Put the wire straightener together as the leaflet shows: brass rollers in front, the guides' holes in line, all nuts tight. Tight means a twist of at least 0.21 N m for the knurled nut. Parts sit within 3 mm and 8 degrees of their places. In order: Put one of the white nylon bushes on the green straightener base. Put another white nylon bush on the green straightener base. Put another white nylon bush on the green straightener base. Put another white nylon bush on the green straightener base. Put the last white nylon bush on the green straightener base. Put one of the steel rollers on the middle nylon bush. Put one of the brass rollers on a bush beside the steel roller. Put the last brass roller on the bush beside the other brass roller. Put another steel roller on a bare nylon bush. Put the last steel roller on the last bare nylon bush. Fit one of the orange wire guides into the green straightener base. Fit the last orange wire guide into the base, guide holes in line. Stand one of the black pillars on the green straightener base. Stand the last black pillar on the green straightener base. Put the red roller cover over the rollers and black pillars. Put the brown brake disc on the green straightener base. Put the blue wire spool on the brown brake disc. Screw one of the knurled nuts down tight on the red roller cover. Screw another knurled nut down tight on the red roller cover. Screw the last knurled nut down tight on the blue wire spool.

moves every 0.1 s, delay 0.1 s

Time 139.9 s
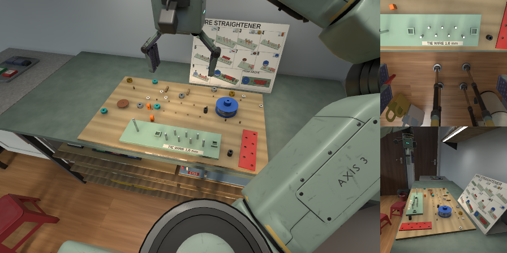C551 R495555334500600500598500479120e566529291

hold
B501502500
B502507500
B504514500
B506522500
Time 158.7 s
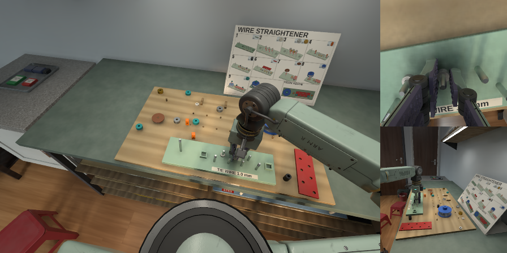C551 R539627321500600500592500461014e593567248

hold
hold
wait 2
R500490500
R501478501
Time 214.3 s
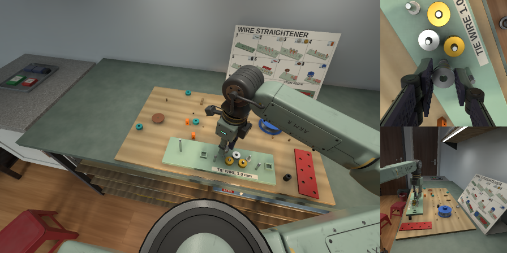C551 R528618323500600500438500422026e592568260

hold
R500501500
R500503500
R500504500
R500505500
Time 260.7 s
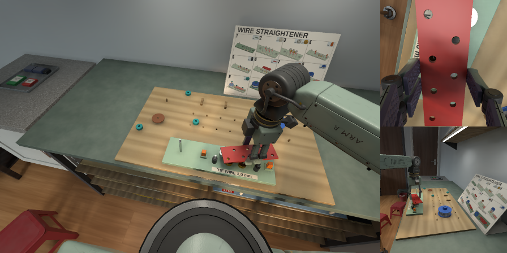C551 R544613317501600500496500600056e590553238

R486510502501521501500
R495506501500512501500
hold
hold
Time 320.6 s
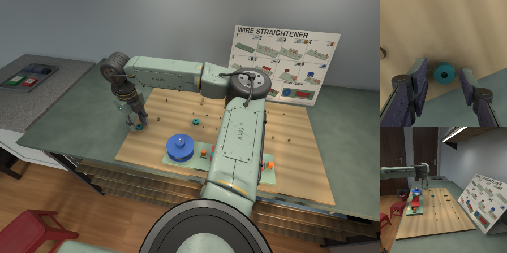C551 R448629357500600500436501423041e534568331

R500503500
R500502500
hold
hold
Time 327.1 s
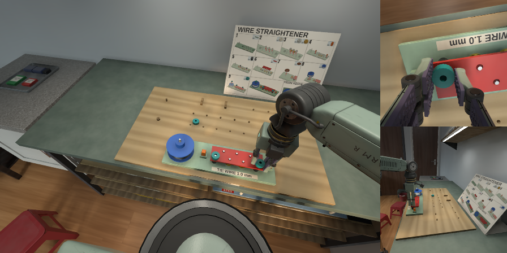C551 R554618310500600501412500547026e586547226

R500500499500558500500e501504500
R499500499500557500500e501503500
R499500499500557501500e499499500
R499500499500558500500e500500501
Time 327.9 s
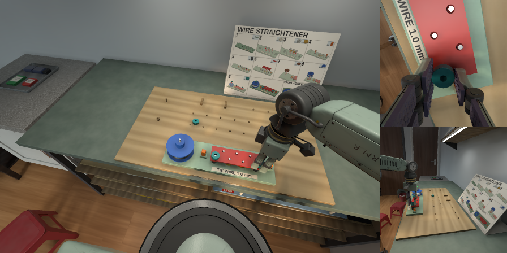C551 R555619310500600500557499582026e585544226

hold
hold
hold
R499500500500475501507
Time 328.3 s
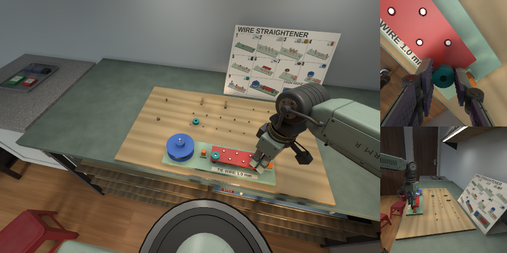C551 R555618310501600500579499562026e583541226

R499500500500450501500
R499500501500440500500
R500500501500438500500e509525502
R500500500500439500500
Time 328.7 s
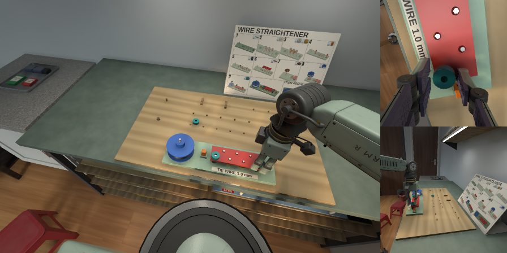C551 R554618310500600500532500595033e586547226

R500500500500439500500
R500500500500439500500
R500500500500439500500
R500500500500440500500
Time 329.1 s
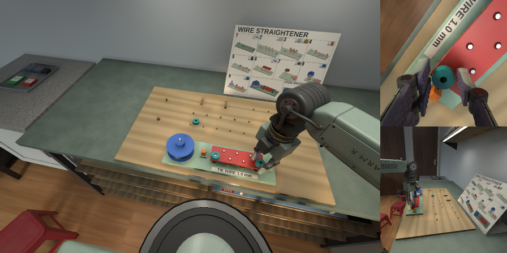C551 R554618310500600500446500584033e589556226

R500500500500439500500
R500500500500440500500
R500500500500438500500
R500500500500439500500e503519505
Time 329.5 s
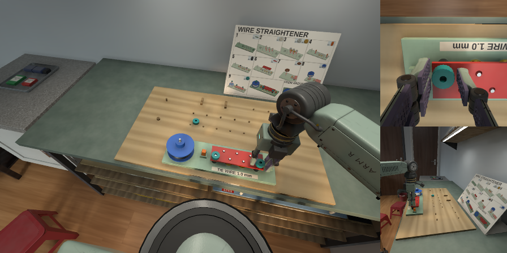C551 R554618310500600500402500521033e590563227

R500500500500439500500
R500500500500440500500e501507502
R500500499500439500500e500496497
R500500499500439500500
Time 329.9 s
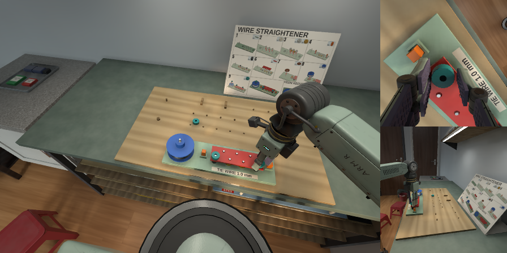C551 R554618310500600500430500429033e591570228

R500500500500439500500e501503499
R500500501500438500500e500495498
R501500500500440500500
R501500500500438500500
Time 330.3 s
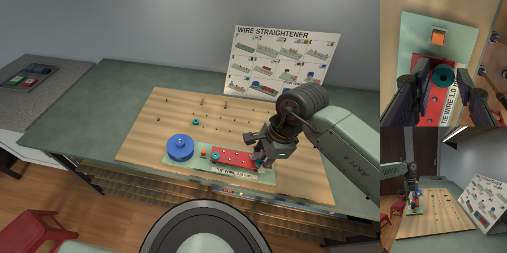C551 R554618310500600500511500401033e591569228

R500500500500439500500e500497498
R500500500500440500500e499492499
R500500500500446500491
R500500501500489500500
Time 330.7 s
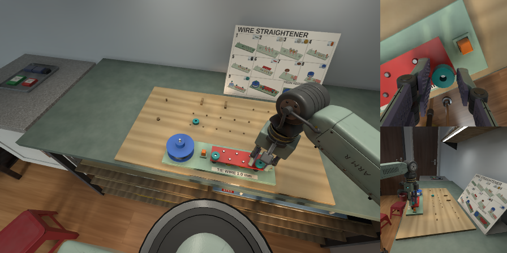C551 R554618310500600500585500447033e591569228

R500500500500533500500
R500500499500556500500
R499500499500561500500
R499500500500561500500
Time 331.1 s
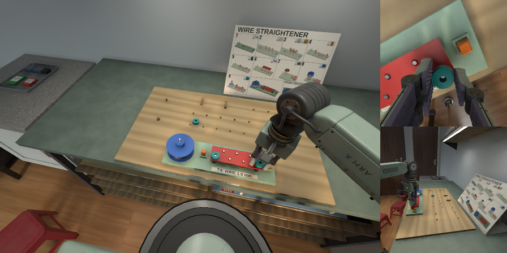C551 R555618310500600500569500428026e591567227

R499500500500561500497
R499500500500561500500
R499500500500561500500
R499500500500561500500
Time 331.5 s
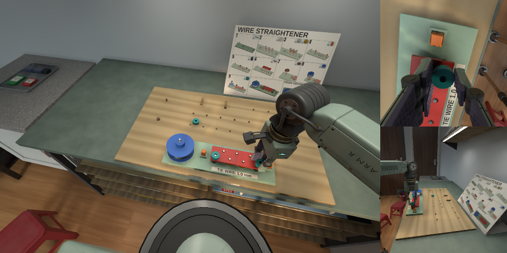C551 R554618310500600500486500401026e589559226

R499500500500560500500
R499500500500561500500
R500500500500560500500
R500500500500561500500e496489500
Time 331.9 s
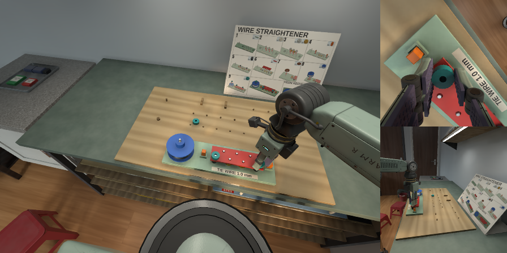C551 R554618310500600500414500449026e587550226

R500500501500561500500e499495499
R500500500500561500500e501503500
R500500500500562500500e500500500
R500500500500562500500e500500500
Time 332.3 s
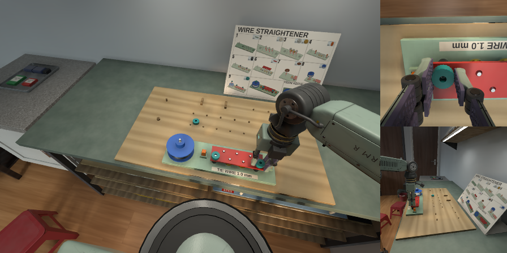C551 R554618310500600500406500534026e586548226

R500500500500560500500e500501502
R500500500500560500500e499498500
R500500500500561500500e501502500
R500500499500561500500e499498499
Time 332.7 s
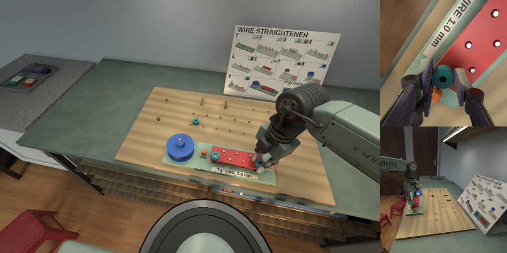C551 R554618310500600500469500595026e586547226

R500500499500562500500e497493500
R500500499499560500500e499497501
R500500499499558500500e499496500
R500500499500536500500
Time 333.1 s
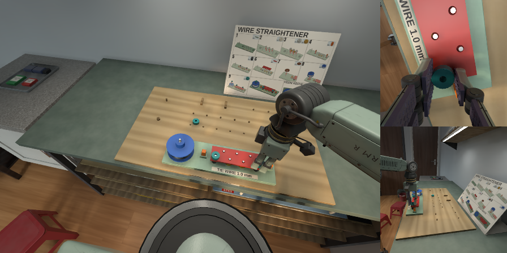C551 R554618310500600500555500584026e586546226

R500500499500513500500
hold
hold
R499500499500474500507
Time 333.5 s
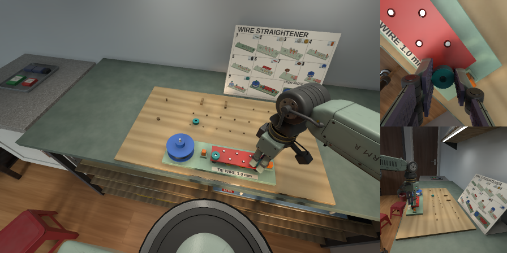C551 R554618310500600500579500561026e585545226

R499500499499449500500
R499500499499440500500
R500500501500439500500
R500500501500438500500e507523503
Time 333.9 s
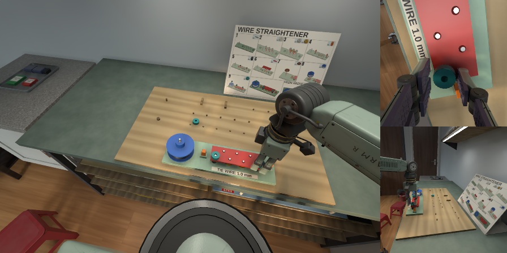C551 R554618310500600500533500594033e587550226

R500500500500440500500
R500500500500440500500
R500500500500439500500
R500500500500440500500
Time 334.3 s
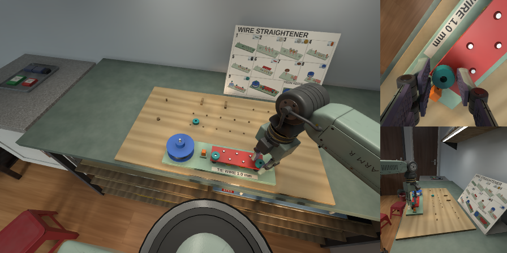C551 R554619310500600500446500584033e589559226

R500500500500439500500e504521502
R500500500500439500500
R500500500500438500500
R500500500500438500500
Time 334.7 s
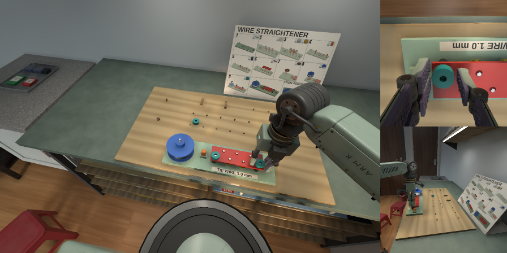C551 R554618310500600500401500511033e591567228

R500500500500439500500e500500501
R500500500500440499500e499493501
R500500499500439499500
R500500499500439500500e500503500
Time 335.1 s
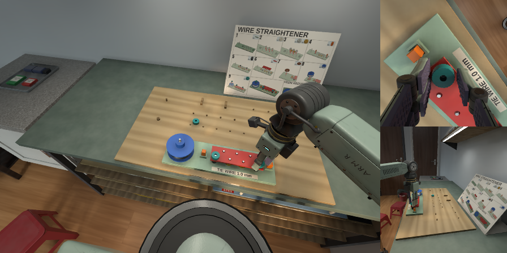C551 R554618310500600500429500429033e591569228

R501500500500439500500e499495499
R501500500500439500500
R500500500500439500500
R500500500500439500500e499497501
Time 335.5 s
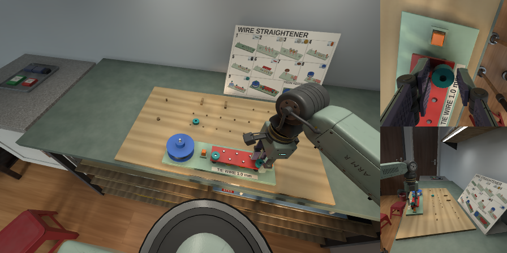C551 R554618310500600500511500401033e591569228

R500500500500438500500e499494500
R500500500500438500500
R500500501500447500491e501504501
R500500500500488500500
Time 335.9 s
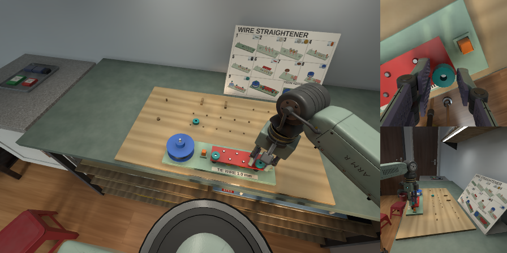C551 R554618310500600500585500447033e591571228

R500500500500534500500e498483496
R500500499500557500500
R500500500500562500500
R500500500499562500500
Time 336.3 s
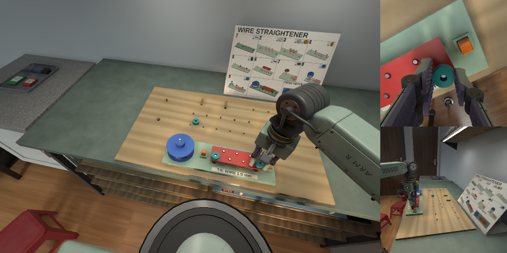C551 R554619310500600500569500428026e591566227

R500500500500561500500
R500500500500561500500
R500500499500562500500
R500500499500560500500
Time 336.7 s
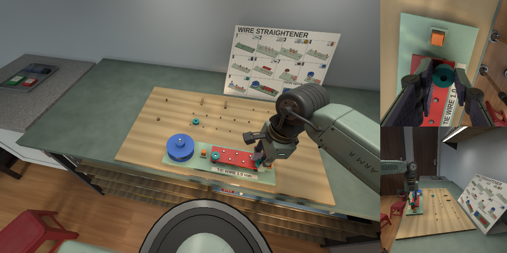C551 R554619310500600500486500401026e589558226

R500500499500561500500
R500500499499561500500
R499500499499561500500e495483501
R499500499500562500500e498496501
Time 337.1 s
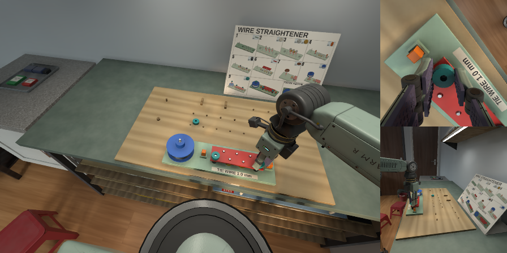C551 R554619310500600500415500448026e587550226

R499500499500561500500
R499500500500560500500e501502501
R499500500499560500500e501500501
R499500500499562500500e502503502
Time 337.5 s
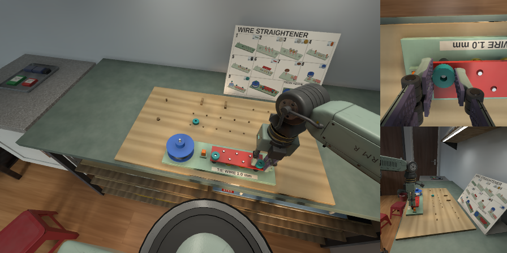C551 R554619310500600501406500534026e586547226

R499500500500561500500e500501501
R499500500500562500500e501501498
R499500500500562500500e501501500
R499500500500562500500
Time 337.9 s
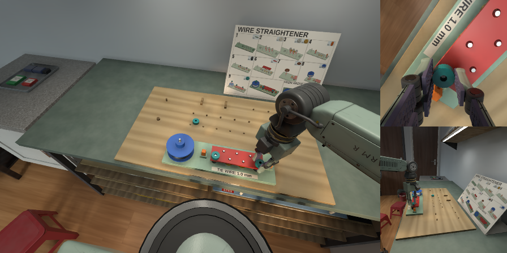C551 R554618310500600500468500595026e586547226

R500500500500561500500e500500500
R500500500500561500500e500500500
R500500500500556501500
R500500500500537500500
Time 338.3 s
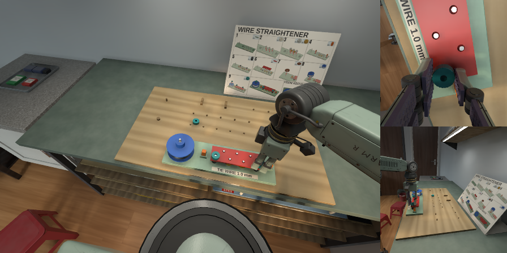C551 R554619310500600500554500584026e586547226

R500500500500514500500
hold
hold
R500500500500475500507
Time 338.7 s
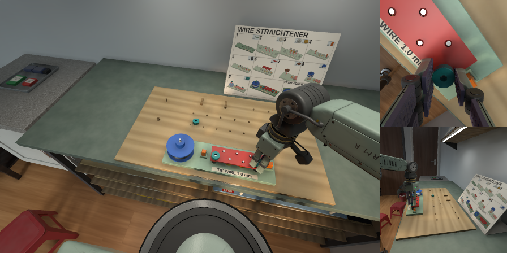C551 R554619310500600500579500562026e585543226

R500500500500450500500e508521500
R499500500500439500500
R499501500500439500500
R500500501500440500500
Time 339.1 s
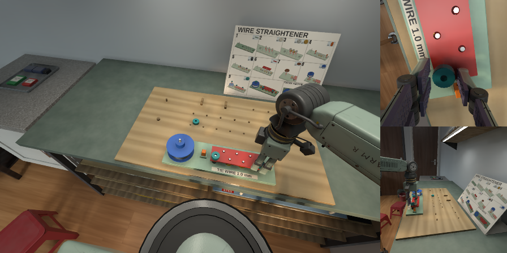C551 R554619310500600500532500595033e587550226

R500500500500439500500
R500500500500439500500e505521502
R500500500500440500500
R500500500500438500500
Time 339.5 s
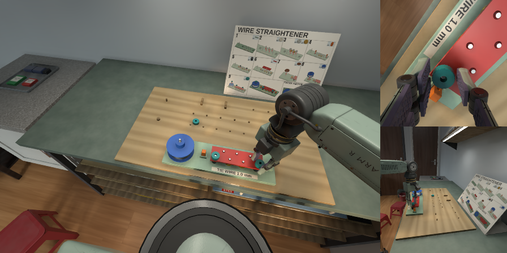C551 R554619310500600500447500585033e589558226

R500501500500439500500
R500500500500438500500
R499500500500438500500e503520504
R500500500500439500500
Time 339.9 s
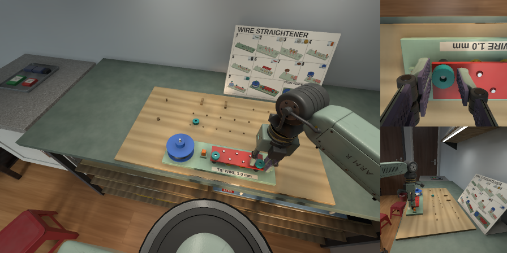C551 R554619310500600500401500511033e591566227

R500501500500439500500e501510503
R501500500500439500500e499494500
R500500499500438500500
R500500499500440500500
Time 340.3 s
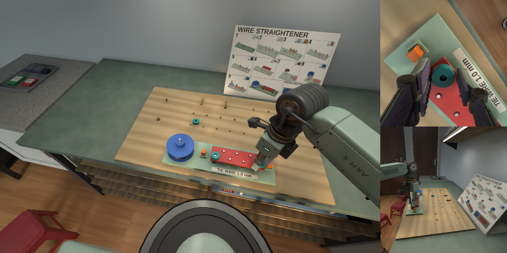C551 R554619310500600500430500428033e591569228

R500500500500439500500e500497499
R500500500500440500500e499490499
R500500500500440499500
R500500500500439500500e500503502
